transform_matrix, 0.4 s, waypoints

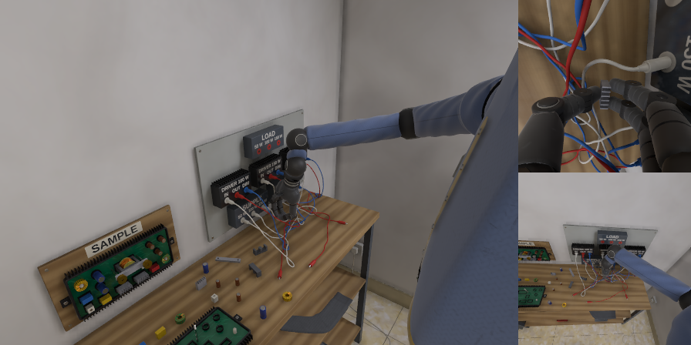R 771 -361 62, 32 -8 -94, 92 -21 33, 8, tips 0 -16 176, 15 15 178, -15 14 178. Base. Camera 113 538 750, 60 -70 -40, -77 -63 -6
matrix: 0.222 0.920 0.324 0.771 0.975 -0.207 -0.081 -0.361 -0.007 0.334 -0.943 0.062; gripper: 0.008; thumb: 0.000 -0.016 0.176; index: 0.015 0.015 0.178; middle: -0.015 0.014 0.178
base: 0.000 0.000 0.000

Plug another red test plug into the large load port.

matrix: 0.222 0.933 0.284 0.771 0.975 -0.210 -0.072 -0.361 -0.007 0.293 -0.956 0.050; gripper: 0.000; thumb: 0.000 -0.008 0.173; index: 0.015 0.010 0.176; middle: -0.015 0.009 0.176
base: 0.000 0.000 0.001
